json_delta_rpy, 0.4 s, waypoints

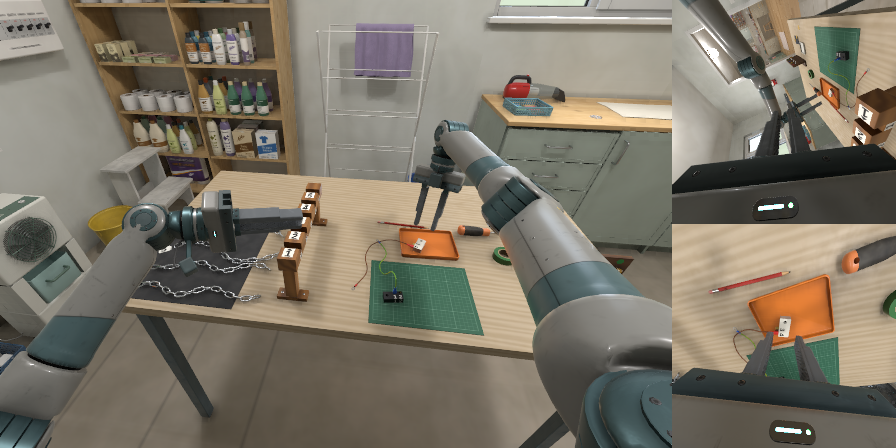R 650 -619 90, -13 23 -97, -87 -50 0, 40. L 606 -201 277, -22 -97 -11, 27 5 -96, 15. Camera 134 -44 634, 71 -37 -60, -47 -88 0

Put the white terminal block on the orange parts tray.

{"right": {"position": {"x": 3.6, "y": -7.3, "z": 53.9}, "rotation": {"roll": 0.0, "pitch": 0.2, "yaw": 0.0}}, "left": {"position": {"x": 0.1, "y": 0.2, "z": -0.1}}}
